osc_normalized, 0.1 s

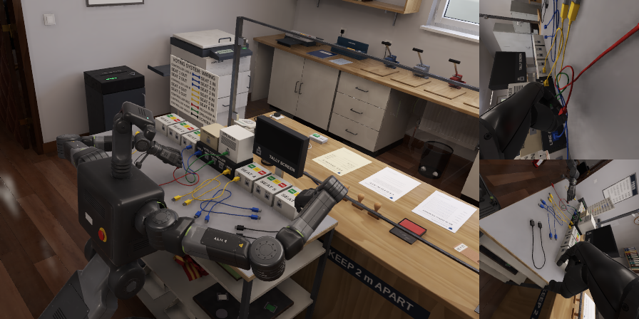R 506 -399 1074, 35 0 -94, 0 100 0, 20, tips 15 22 125, 15 71 126, 7 44 75, -10 40 66, -21 39 60. L 495 359 908, 69 23 -69, -32 95 -1, 0, tips 16 -37 124, 16 -59 126, 7 -45 63, -11 -43 56, -22 -41 51. Base. Camera -513 -1056 1941, 62 62 -49, 74 -67 9

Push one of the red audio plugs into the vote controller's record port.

[0.000, 0.000, 0.000, 0.000, 0.000, 0.000, 0.57, 0.000, 0.000, 0.000, 0.000, 0.000, 0.000, 0.000, 0.000, 0.000, 0.000, 0.000, 0.000, 0.000, 0.000, 0.000, 0.107, 0.006, -0.001, -0.016, 0.038, -0.092, 1.00, 0.007, -0.007, -0.002, 0.000, 0.000, 0.000, 0.000, 0.000, 0.000, 0.000, 0.000, 0.000, 0.000, 0.000, 0.000, 0.000, 0.000, 0.000]
